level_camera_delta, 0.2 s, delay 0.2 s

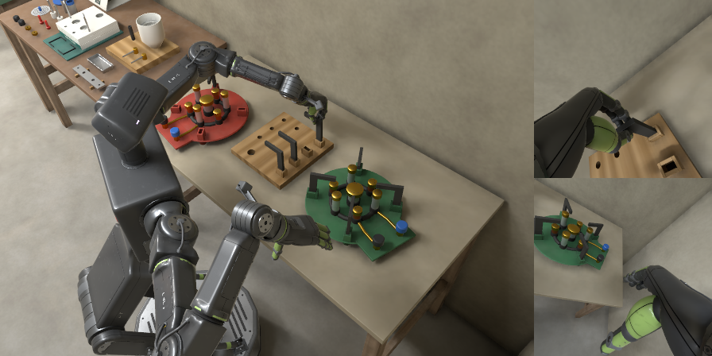R 20 928 585, 0 100 1, 92 0 40, 96, tips 15 -12 123, 21 106 124, 4 106 125, -13 107 122, -28 104 102. L 111 1125 1227, 1 100 0, -73 1 -68, 5, tips 15 -37 124, 24 -56 125, 6 -57 125, -10 -41 57, -22 -42 51. Base. Camera 2082, -4 76 65, 100 6 0

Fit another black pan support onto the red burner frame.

R500500500 L499468500500500500495t502481493i498510496m500509496r499499499l500500500 B500500500
